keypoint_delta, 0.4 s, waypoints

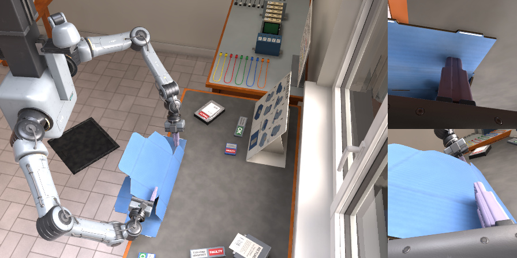R -200 1452 956, 23 0 97, 96 19 -23, 60. L -87 1540 1285, 8 89 -44, 98 -15 -14, 0. Base. Camera 2310, 0 74 67, 100 0 0

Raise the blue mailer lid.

R476524504502510500496493502 L497508500503501500503501500 B500500500
